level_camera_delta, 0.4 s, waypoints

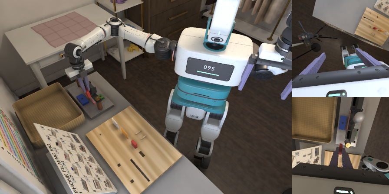R -341 819 793, 1 100 0, 76 0 65, 13. L 398 516 490, 0 100 0, -95 0 32, 128. Base. Camera 1052, -1 75 67, 100 1 0

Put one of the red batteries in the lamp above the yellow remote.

R407461611501500501496 L500500500
